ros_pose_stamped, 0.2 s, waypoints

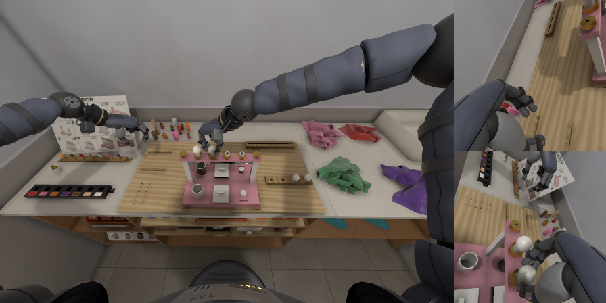R 492 53 1066, 0 0 -100, 50 87 0, 22, tips 15 29 124, 24 65 125, 7 66 125, -10 43 56, -22 42 51. L 563 356 1034, 1 0 -100, -64 77 0, 35, tips 16 -22 124, 23 -72 125, 6 -72 125, -10 -40 66, -21 -39 59. Base. Head 0 48. Camera 129 0 1456, 67 0 -74, 0 -100 0
right_pose: {position: {x: 0.4921, y: 0.0532, z: 1.0662}, orientation: {x: 0.259, y: 0.966, z: -0.001, w: 0.003}}
right_gripper: {position: 0.0216}
right_thumb: {thumb_x: 0.0152, thumb_y: 0.0288, thumb_z: 0.1241}
right_index: {index_x: 0.0244, index_y: 0.0647, index_z: 0.1250}
right_middle: {middle_x: 0.0068, middle_y: 0.0661, middle_z: 0.1250}
right_ring: {ring_x: -0.0104, ring_y: 0.0425, ring_z: 0.0556}
right_little: {little_x: -0.0219, little_y: 0.0419, little_z: 0.0507}
left_pose: {position: {x: 0.5633, y: 0.3564, z: 1.0341}, orientation: {x: -0.340, y: 0.940, z: 0.000, w: 0.003}}
left_gripper: {position: 0.0353}
left_thumb: {thumb_x: 0.0156, thumb_y: -0.0218, thumb_z: 0.1241}
left_index: {index_x: 0.0235, index_y: -0.0722, index_z: 0.1254}
left_middle: {middle_x: 0.0061, middle_y: -0.0719, middle_z: 0.1252}
left_ring: {ring_x: -0.0096, ring_y: -0.0403, ring_z: 0.0657}
left_little: {little_x: -0.0211, little_y: -0.0390, little_z: 0.0594}
base: {forward: 0.0000, left: 0.0000, turn_left: 0.000}
head: {pan: 0.001, tilt: 0.837}

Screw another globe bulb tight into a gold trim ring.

right_pose: {position: {x: 0.4924, y: 0.0543, z: 1.0667}, orientation: {x: 0.383, y: 0.924, z: -0.002, w: -0.002}}
right_gripper: {position: 0.0076}
right_thumb: {thumb_x: 0.0158, thumb_y: 0.0431, thumb_z: 0.1200}
right_index: {index_x: 0.0228, index_y: 0.0573, index_z: 0.1231}
right_middle: {middle_x: 0.0062, middle_y: 0.0588, middle_z: 0.1227}
right_ring: {ring_x: -0.0097, ring_y: 0.0421, ring_z: 0.0558}
right_little: {little_x: -0.0215, little_y: 0.0418, little_z: 0.0507}
left_pose: {position: {x: 0.5637, y: 0.3577, z: 1.0335}, orientation: {x: -0.341, y: 0.940, z: 0.001, w: 0.005}}
left_gripper: {position: 0.0352}
left_thumb: {thumb_x: 0.0155, thumb_y: -0.0222, thumb_z: 0.1241}
left_index: {index_x: 0.0234, index_y: -0.0722, index_z: 0.1253}
left_middle: {middle_x: 0.0061, middle_y: -0.0712, middle_z: 0.1252}
left_ring: {ring_x: -0.0097, ring_y: -0.0402, ring_z: 0.0651}
left_little: {little_x: -0.0214, little_y: -0.0395, little_z: 0.0590}
base: {forward: 0.0003, left: 0.0000, turn_left: 0.000}
